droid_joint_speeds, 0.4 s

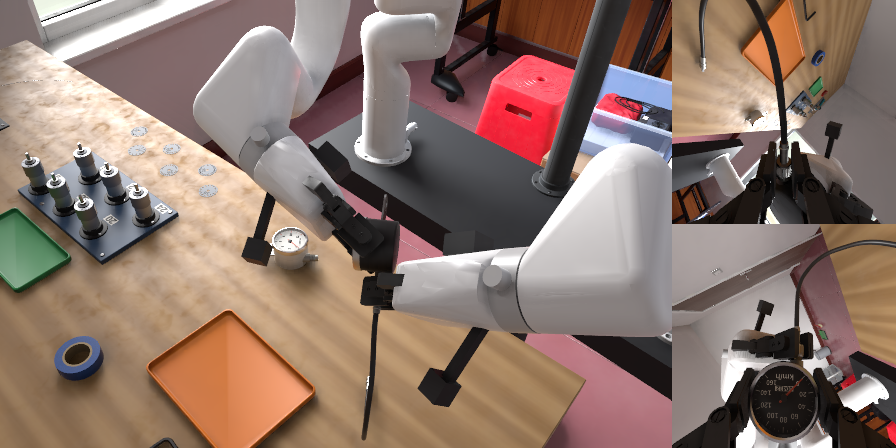R joints 54 14 -38 113 96 72 -6, 538 51 261, 2 97 -23, -43 -20 -88, 58. L joints -1 0 10 120 65 58 21, 553 101 233, 16 -80 -58, 69 -33 65, 15. Camera 881 355 730, -51 -52 -69, -71 70 0

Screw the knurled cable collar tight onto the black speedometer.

[-0.05, -0.06, 0.11, 0.37, 0.71, 0.05, -0.07, 0.45, 0.01, -0.15, -0.02, 0.46, 1.13, -0.12, -0.90, 1.00]
